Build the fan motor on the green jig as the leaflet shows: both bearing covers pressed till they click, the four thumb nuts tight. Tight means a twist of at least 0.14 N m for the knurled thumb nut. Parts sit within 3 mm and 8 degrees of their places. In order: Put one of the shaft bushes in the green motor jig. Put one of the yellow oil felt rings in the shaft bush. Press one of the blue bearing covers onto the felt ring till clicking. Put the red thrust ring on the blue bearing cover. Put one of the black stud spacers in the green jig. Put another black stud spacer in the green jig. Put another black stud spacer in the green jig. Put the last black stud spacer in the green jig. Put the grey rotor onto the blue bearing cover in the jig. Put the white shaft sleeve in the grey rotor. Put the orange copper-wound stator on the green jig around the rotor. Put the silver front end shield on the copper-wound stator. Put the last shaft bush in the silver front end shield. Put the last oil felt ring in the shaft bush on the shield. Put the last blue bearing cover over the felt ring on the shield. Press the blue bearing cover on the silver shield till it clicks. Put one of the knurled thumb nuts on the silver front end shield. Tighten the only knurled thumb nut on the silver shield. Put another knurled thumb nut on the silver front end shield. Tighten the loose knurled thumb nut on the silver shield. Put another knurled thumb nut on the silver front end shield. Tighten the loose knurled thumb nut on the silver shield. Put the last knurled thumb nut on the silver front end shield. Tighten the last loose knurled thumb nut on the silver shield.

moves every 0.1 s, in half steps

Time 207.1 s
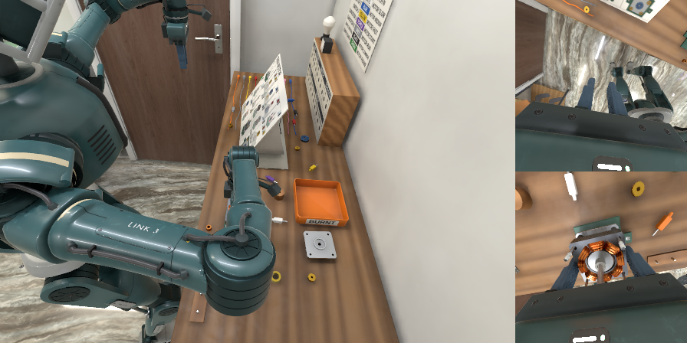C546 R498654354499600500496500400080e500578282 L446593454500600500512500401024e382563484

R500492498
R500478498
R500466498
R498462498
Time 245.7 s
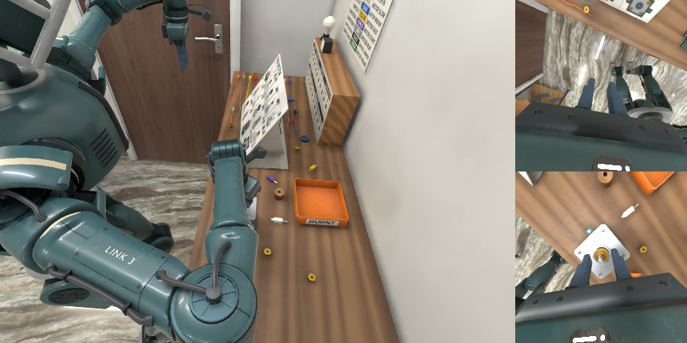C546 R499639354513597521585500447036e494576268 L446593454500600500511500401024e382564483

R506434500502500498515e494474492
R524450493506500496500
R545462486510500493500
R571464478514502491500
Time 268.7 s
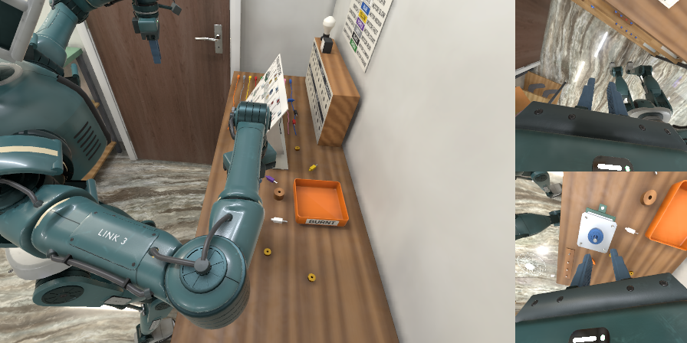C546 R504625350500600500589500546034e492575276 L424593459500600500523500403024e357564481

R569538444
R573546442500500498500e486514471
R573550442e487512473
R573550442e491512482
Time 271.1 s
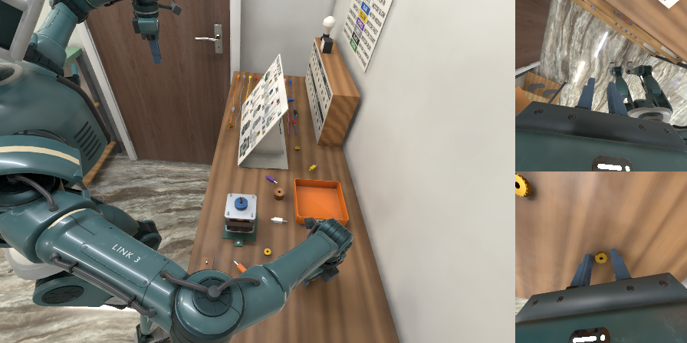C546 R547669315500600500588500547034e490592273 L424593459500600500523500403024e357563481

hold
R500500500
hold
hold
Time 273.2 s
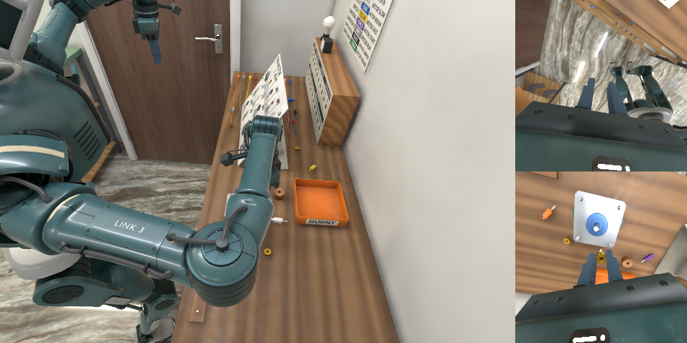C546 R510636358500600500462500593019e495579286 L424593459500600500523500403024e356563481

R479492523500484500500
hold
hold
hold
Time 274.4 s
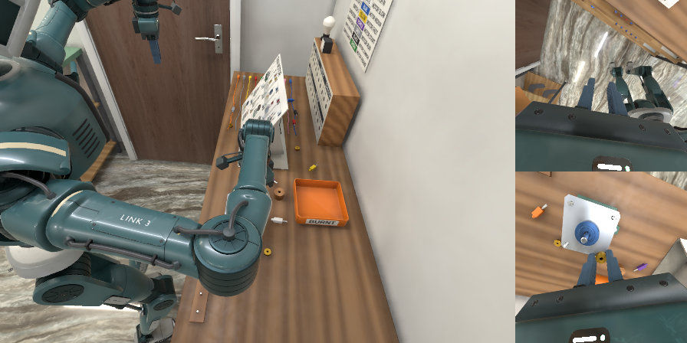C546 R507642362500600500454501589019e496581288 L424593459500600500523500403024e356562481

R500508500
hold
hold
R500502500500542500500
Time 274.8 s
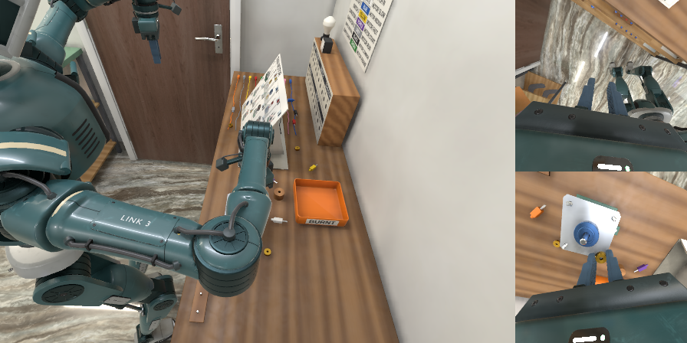C546 R506643362500600500454500589019e496581288 L424593459500600500523500403024e356562481

R500502500502586500500
R500502500502604500500
R500502500500604502500
R500502500500606502500e500498498
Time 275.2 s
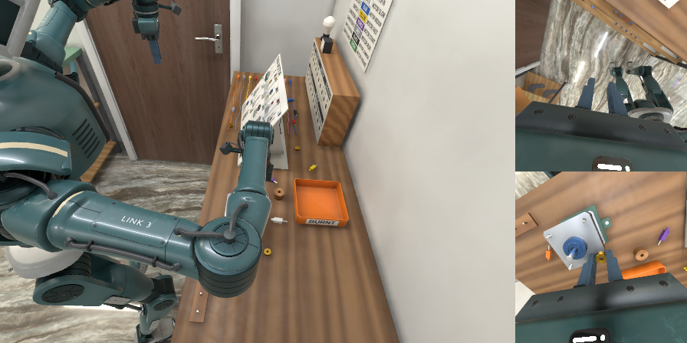C546 R506643362500600500530500595019e496582288 L424593459500600500523500403024e356563481

R500502500502606500500
R500502500500606500500
R500502500500606500500
R500502500502606500500
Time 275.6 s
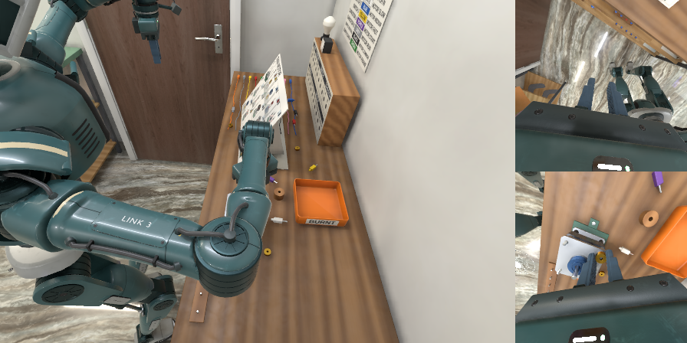C546 R507643362500600500589500547019e496582288 L424593459500600500523500403024e356562481

R500502500502604502500e500498500
R500502498500604502500
R500502498500606500500
R500502498500606500500
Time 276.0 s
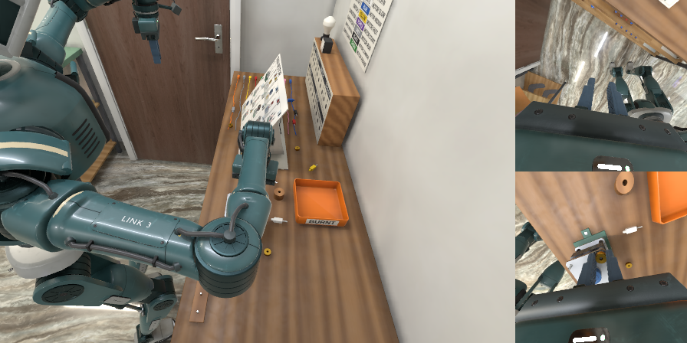C546 R507643362500600500596500471019e496582288 L424593459500600500523500403024e356562481

R500502498500606502500
R500502498500606502500e500496498
R500502498500606502500
R500502498500606502500
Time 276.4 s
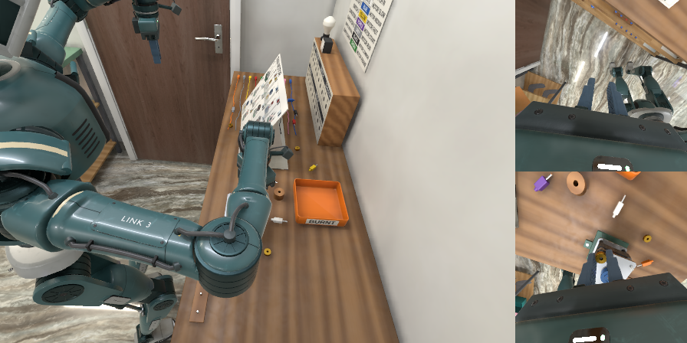C546 R507643362500600500556500417019e496582288 L424593459500600500523500403024e356562481

R500502498500606500500
R500502498500604500500
R500502498500604502500
R500502498502606502500
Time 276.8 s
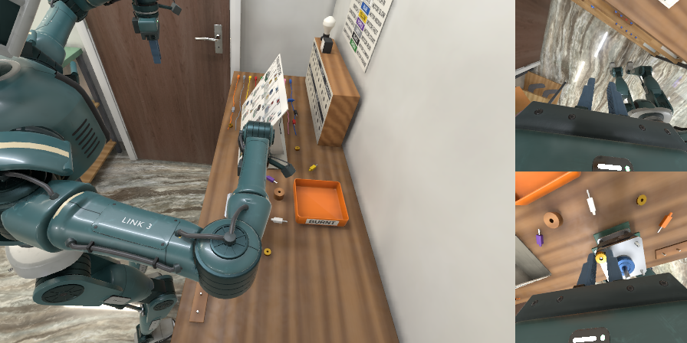C546 R507643362500600500473500404019e496583288 L424593459500600500523500403024e356562481

R500502498502606500500e500496500
R500502498500606500500
R500502498500606502500
R498502498500606502500
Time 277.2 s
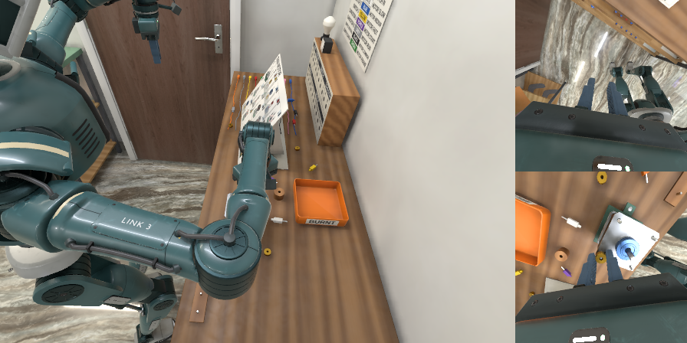C546 R507643362500600500413500451019e496583288 L424593459500600500523500403024e356563481

R498502498500598502500
R500502500500562500500
hold
R500502500500504500500
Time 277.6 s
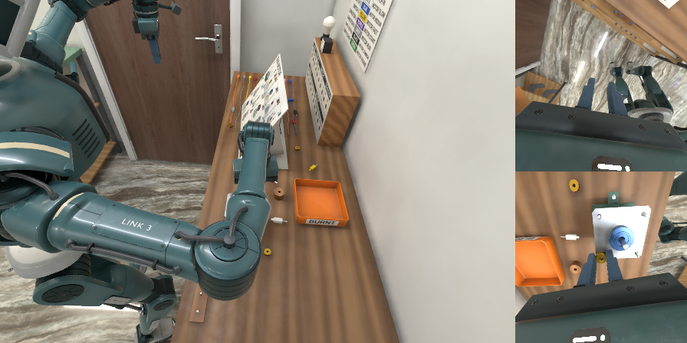C546 R507643362500600500401500486019e496584288 L424593459500600500523500403024e356562481

hold
hold
R500502500500486500515
R500502500500470500506
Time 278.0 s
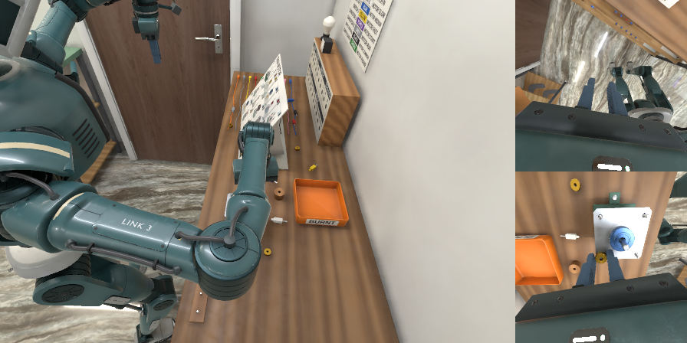C546 R507643362500600500402500481025e496584288 L424593459500600500523500403024e356563481

R500502500500436500500
R500498500500406500500
R500498500500392500500e500494498
R502500500500390500500
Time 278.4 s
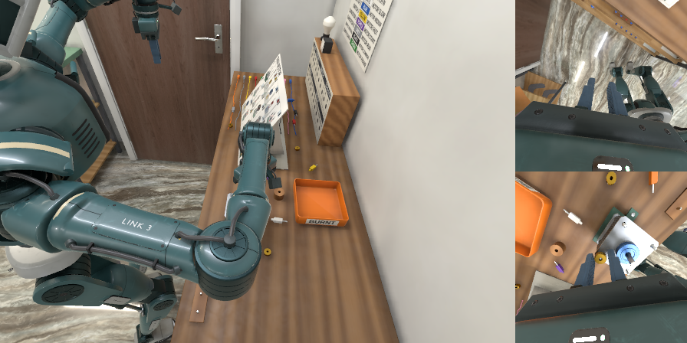C546 R507643362500600500436500423025e496584288 L424593459500600500523500403024e356562481

R502500502500388498500
R500500502500388498500
R500500500500388500500
R500500500500388500500e500494498
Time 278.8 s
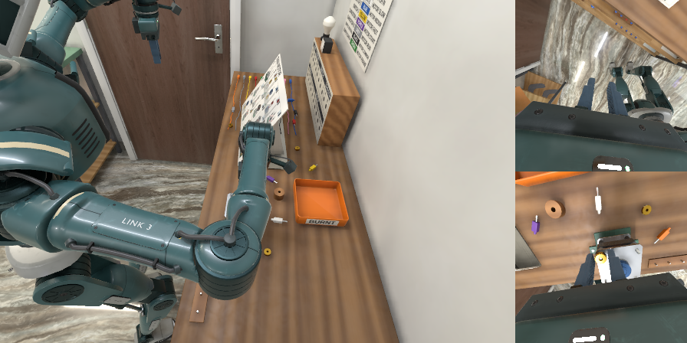C546 R507643362500600500513500401025e496584288 L424593459500600500523500403024e356562481

R500500500500388498500
R500500502500388498500
R498500500500390500500
R500500500500390500500
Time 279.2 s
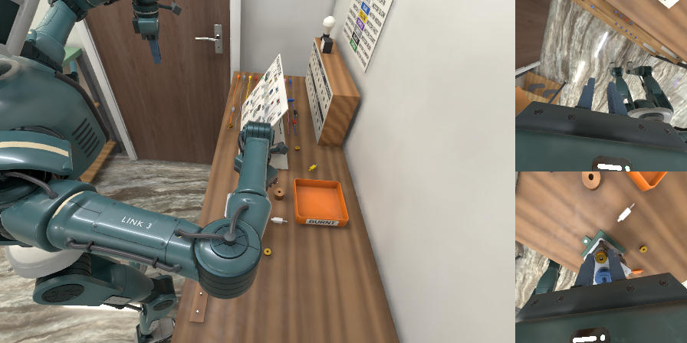C546 R507643362500600500581500442025e496583288 L424593459500600500523500403024e356562481

R500500500500388500500
R500500500500388498500e500494500
R498500500500388498500
R500500500500388500500
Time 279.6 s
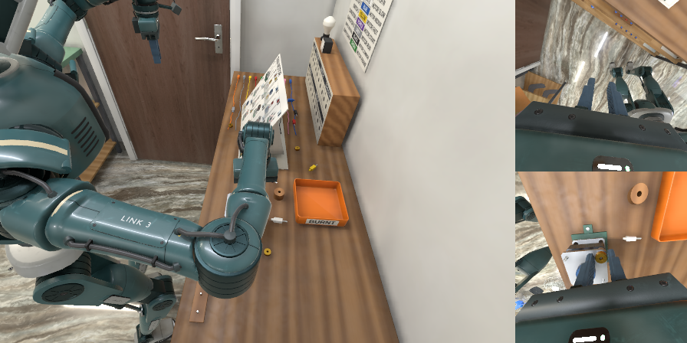C546 R507643362500600500598500520025e496582288 L424593459500600500523500403024e356562481

R500502500500390500500
R500500500500390500500
R498500500500388498500
R500500500500388498500
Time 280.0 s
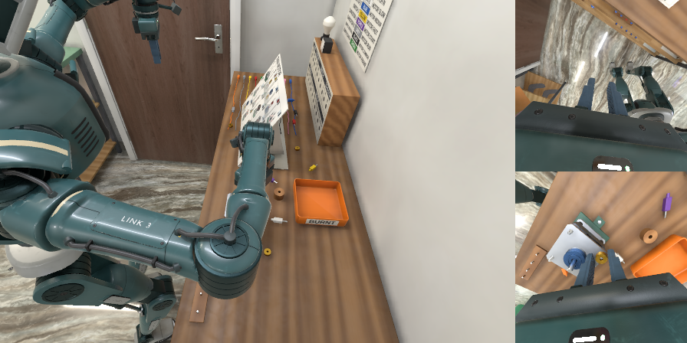C546 R506643362500600500552500586025e496583288 L424593459500600500523500403024e356562481

R500500500500388500500e502492504
R500500500498388500500
R500498500498388498500
R500498500500390498500
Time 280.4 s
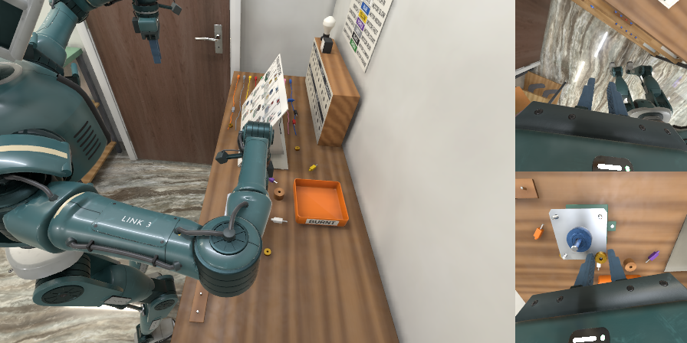C546 R506643362500600500472500596025e496582288 L424593459500600500523500403024e357563481

R500500498500390500500
R500500498500388500500
R500500500500388500500e500492500
R500500500500396500500
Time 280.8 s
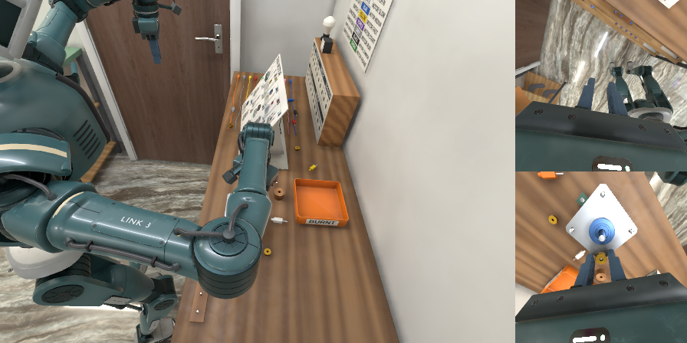C546 R506643362500600500411500546025e496582288 L424593459500600500523500403024e356563481

R502500500500434498500
hold
R500500500500496500500
hold
hold
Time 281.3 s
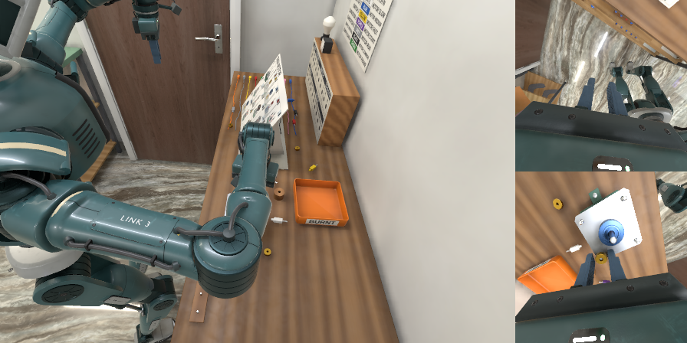C546 R507643362500600500404500527025e496581288 L424593459500600500523500403024e356563481

R500500500500512500483
R500500500500530500500
R500500500500562500500
R500500500500594500500
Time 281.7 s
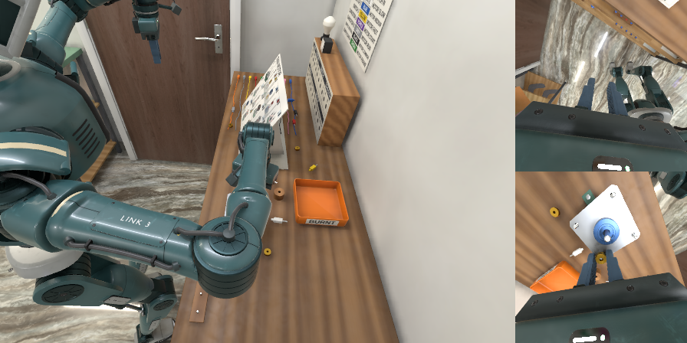C546 R507643362500600500413500549018e496581288 L424593459500600500523500403024e356563481

R500500500500608502500
R500500500500612502500
R500500500500612500500e500498500
R500500500500612500500
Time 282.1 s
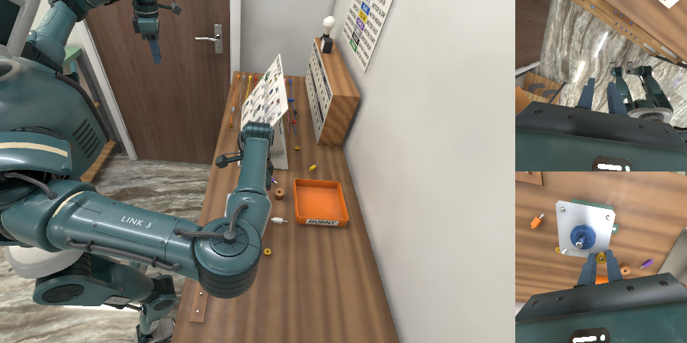C546 R506643362500600500476500597018e496582288 L424593459500600500523500403024e356562481

R500500500500612500500
R502500500500612502500
R502500500502612502500e500498498
R502500500500612500500
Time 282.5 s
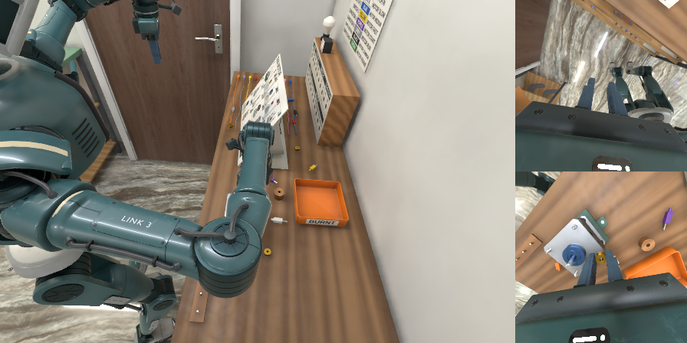C546 R506643362499600500555500584018e496582288 L424593459500600500523500403024e356562481

R502500500500612500500
R502500498500612500500
R502500498500612500500
R502500498500612500500e500494498
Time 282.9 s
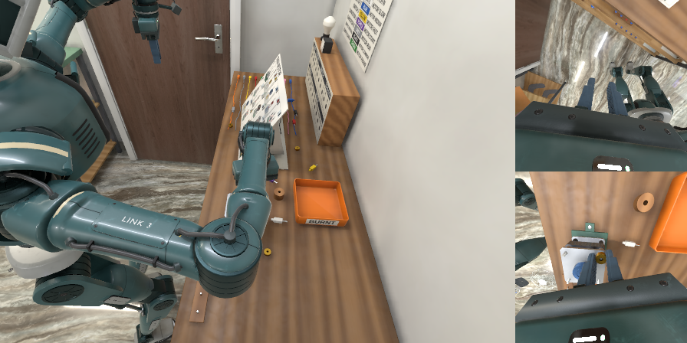C546 R507643362500600500599500517018e496583288 L424593459500600500523500403024e356563481

R500500498500612500500
R500500498500612502500
R500500498500612502500
R500500498500612502500
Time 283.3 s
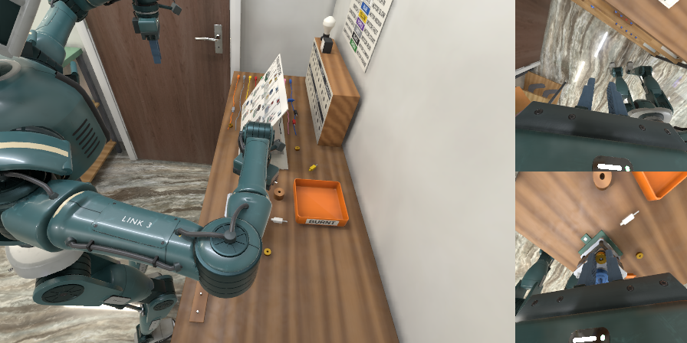C546 R507643362500600500579500439018e496583288 L424593459500600500523500403024e356562481

R500500498500612500500
R500500498500612500500
R500500498500610502500e500496498
R500500498500610502500
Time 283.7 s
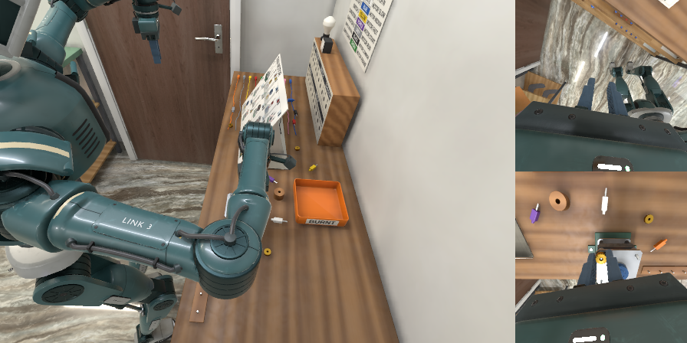C546 R507643362500600500509500400018e496583288 L424593459500600500523500403024e356563481

R498500498500612500500
R498500498500612500500
R498500498500612502500
R498500498502612502500
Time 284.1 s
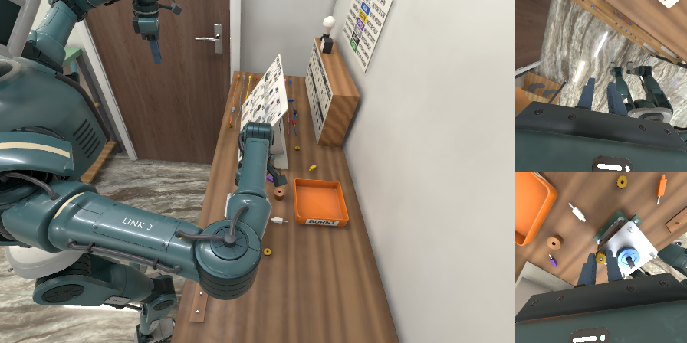C546 R507643362500600500441500419018e496584288 L424593459500600500523500403024e356563481

R498500500500612500500e500498498
R498500500500604500500
R498500500500566502500
hold
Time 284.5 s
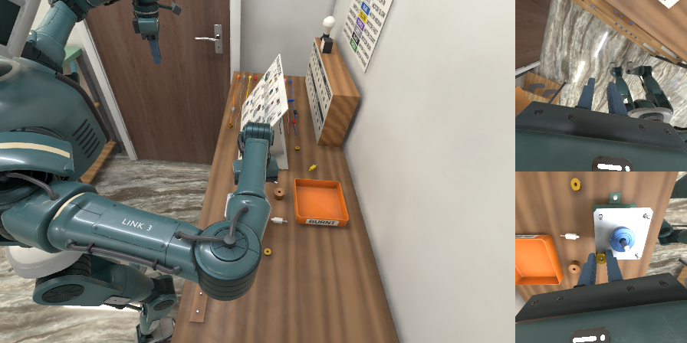C546 R507643362500600500401500483018e496584288 L424593459500600500523500403024e356563481

R500500500500504500500
hold
hold
R500500500500488500515
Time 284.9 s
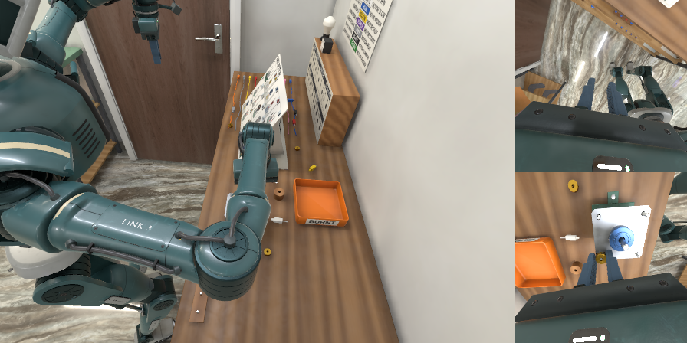C546 R507643362500600500401500487018e496584288 L424593459500600500523500403024e356563481

R500500500500470500507
R500500500500438500500
R500500500500408500500
R500500500500392498500
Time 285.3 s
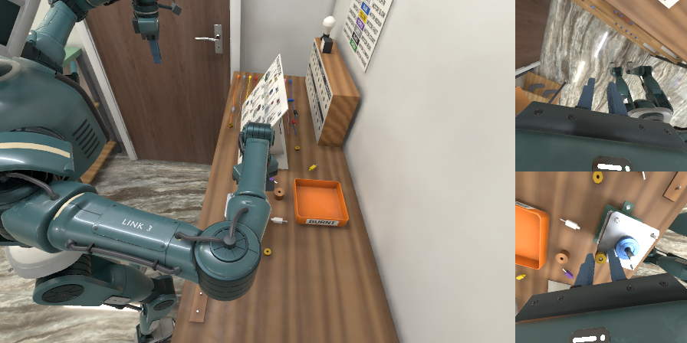C546 R507643362500600500421500439025e496584288 L424593459500600500523500403024e356563481

R500500500500388498500e500494500
R500500500500388500500
R502500502500388500500
R500500502500388498500
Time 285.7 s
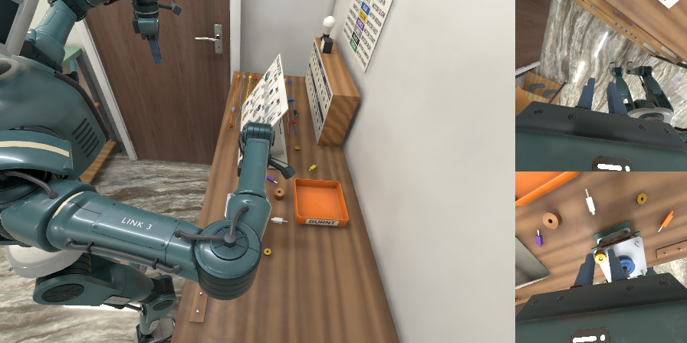C546 R507643362500600500491500400025e496584288 L424593459500600500523500403024e356562481

R500498500500390498500
R500500500500390498500e500494498
R500500500500388500500
R500500500500388500500
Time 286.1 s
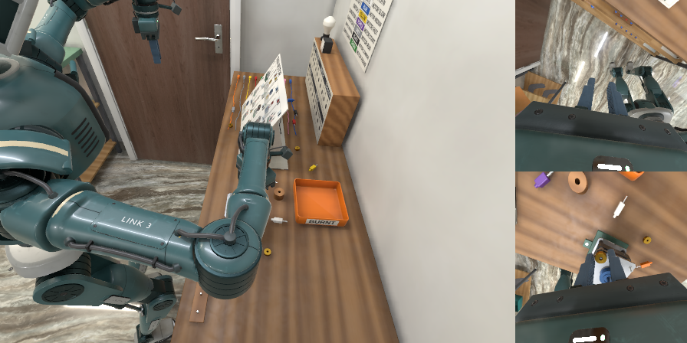C546 R507643362500600500559500419025e496583288 L424593459500600500523500403024e356562481

R500500500500388500500
R500500500500388498500
R500500500500388498500
R500500500500390500500e502492504
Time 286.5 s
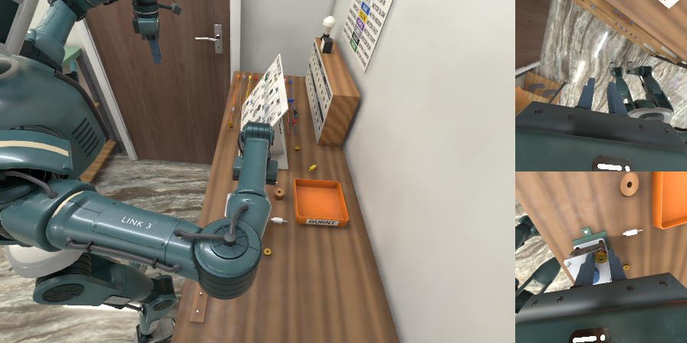C546 R507643362500600500600500499025e496583288 L424593459500600500523500403024e356562481

R500500500498390500500
R500500500500388498500
R498498500500388500500
R498500500500388500500
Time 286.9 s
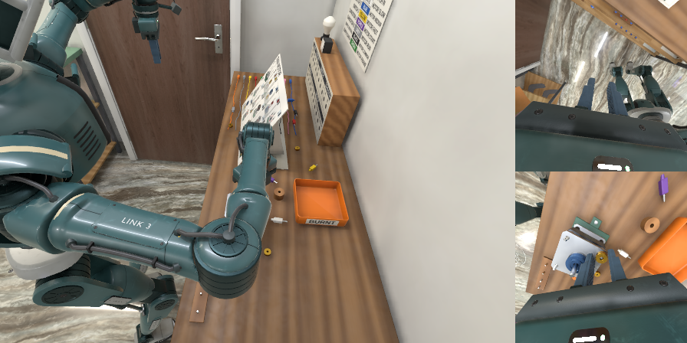C546 R506643362500600500569500572025e496582288 L424593459500600500523500403024e357563481

R500500500500388500500
R500500500500388500500e500494502
R500500500500390498500
R500502500500390498500
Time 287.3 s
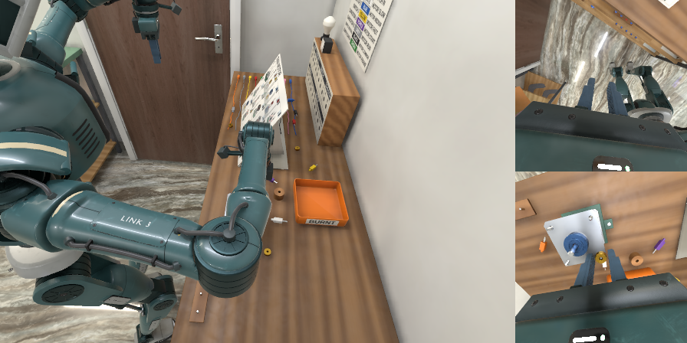C546 R507643362500600500504500600025e496582288 L424593459500600500523500403024e356562481

R500502498498388500500
R502500498498388500500
R500500500500388500500
R500500500500388500500e500494498
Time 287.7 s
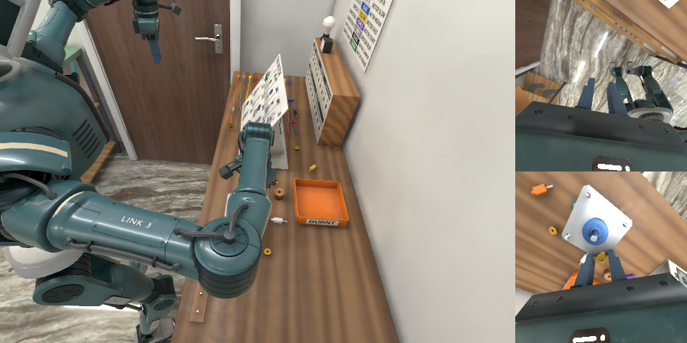C546 R507643362500600500429500571025e496582288 L424593459500600500523500403024e356563481

R500500500500396498500
R500500500500434498500
R500500500500476500500
hold
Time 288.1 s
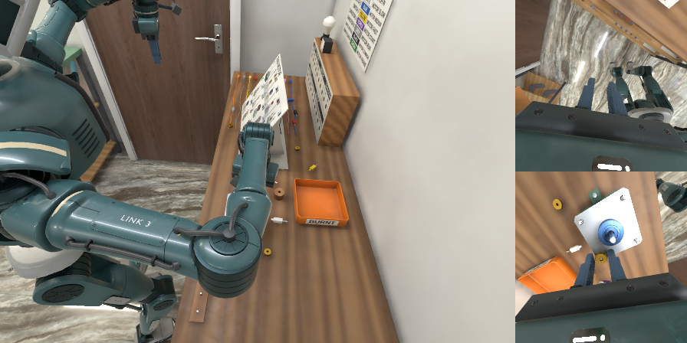C546 R507643362500600500404500528025e496581288 L424593459500600500523500403024e356562481

hold
R500500500500512500483
R500500500500530500500
R500500500500562500500
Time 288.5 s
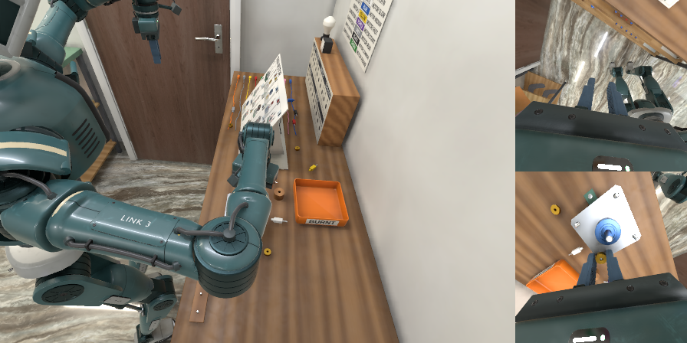C546 R507643362500600500410500543018e496582288 L424593459500600500523500403024e356562481

R500500500500592500500
R500500500500608500500
R500500500500612502500e500498498
R500500500500612502500
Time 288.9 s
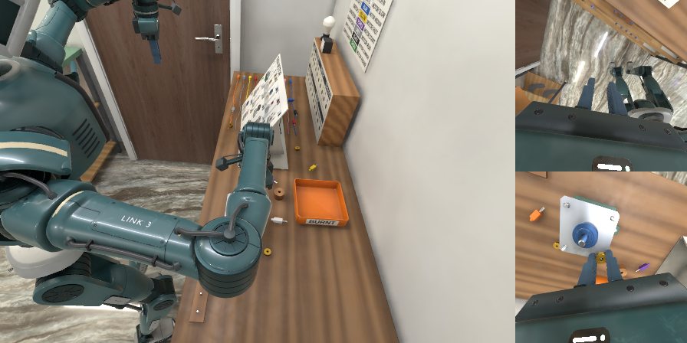C546 R506643362500600500466500594017e496582288 L424593459500600500523500403024e356562481

R500500500500612500500
R500500500500612500500
R500500500502612500500e500498500
R500500500502612500500
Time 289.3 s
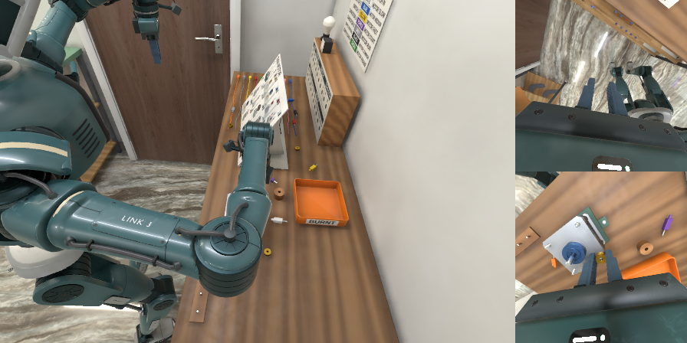C546 R506643362500600500547500589017e496582288 L424593459500600500523500403024e356562481

R500500500502610500500
R500500500502610502500
R500500500502612502500
R500500498500612500500e500496498
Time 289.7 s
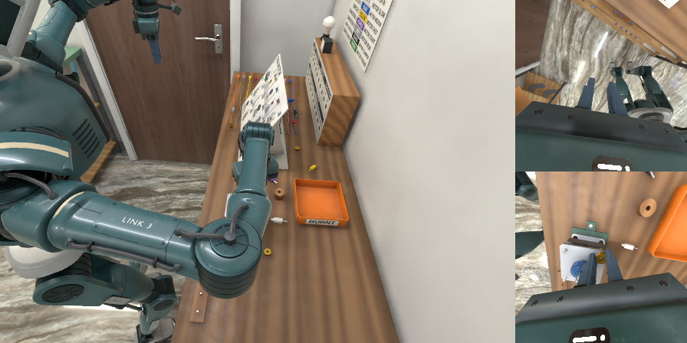C546 R507643362500600500596500526017e496583288 L424593459500600500523500403024e356562481

R500500498500612500500
R500500498500612500500
R500500498500612502500
R500500498500612502500
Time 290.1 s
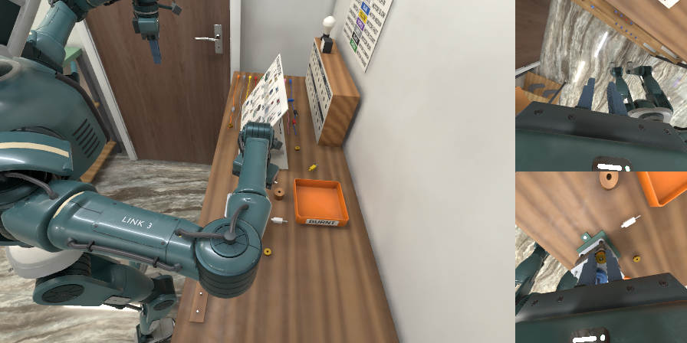C546 R507643362500600500590500456017e496583288 L424593459500600500523500403024e356563481

R500500498500612502500e500498500
R500500498500612502500
R500500498500612502500
R500500498500612502500
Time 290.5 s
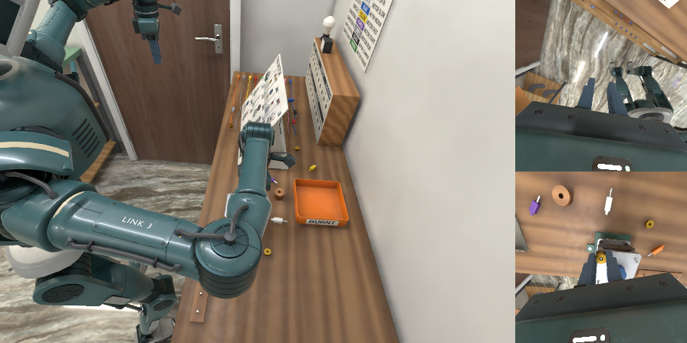C546 R507643362500600500519500402017e496583288 L424593459500600500523500403024e356562481

R500500498500610500500
R500500498500610500500e500498498
R498500498500612500500
R498500498502612500500
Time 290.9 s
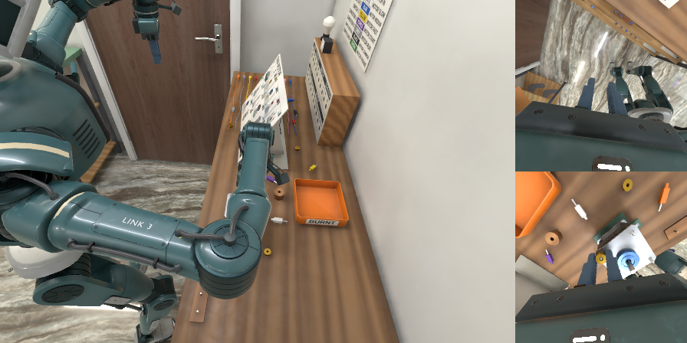C546 R507643362500600500441500419017e496584288 L424593459500600500523500403024e356563481

R498500498502612500500
R498500500500612502500e500500500
R498500500500604502500
R498500500500566500500
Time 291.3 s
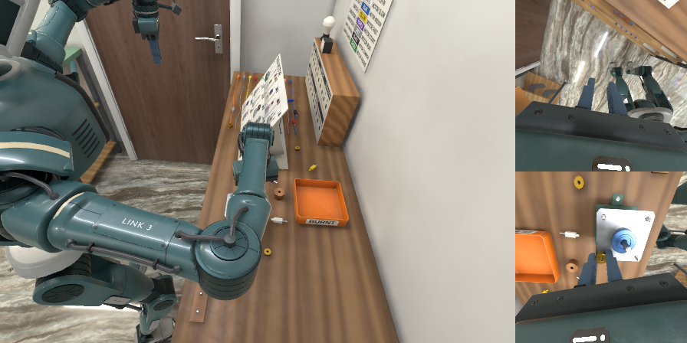C546 R507643362500600500401500483017e496584288 L424593459500600500523500403024e356562481

hold
hold
R500500500500500500500
R500500500500498500515
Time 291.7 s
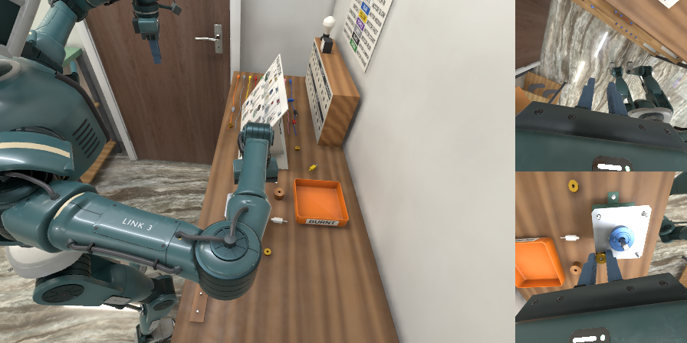C546 R507643362500600500401500487019e496584288 L424593459500600500523500403024e356562481

R500500500500488500507
R500500500500472500500
R500500500500438500500
R500500500500406500500
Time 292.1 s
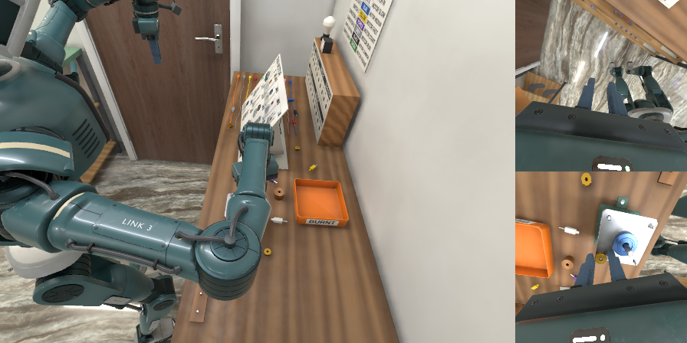C546 R507643362500600500411500455024e496584288 L424593459500600500523500403024e356562481

R500500500500392500500
R502500500500390500500e500494498
R502500500500390500500
R500498500500388498500
